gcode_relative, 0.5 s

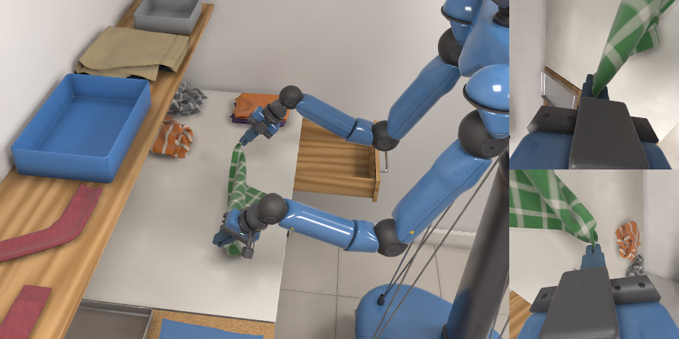R 683 -238 909, 64 6 -76, 76 -13 63, 2. L 684 234 910, 63 -19 -75, -77 -8 -63, 6. Base. Camera 459 1408 2083, 9 -78 -62, -99 -13 2

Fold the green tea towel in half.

T1 G91 G1 X47.1 Y0.2 Z-51.7 A-0.7 B2.0 C0.5 S0.0
T2 G91 G1 X46.1 Y0.2 Z-51.5 A1.2 B2.6 C1.3 S0.0
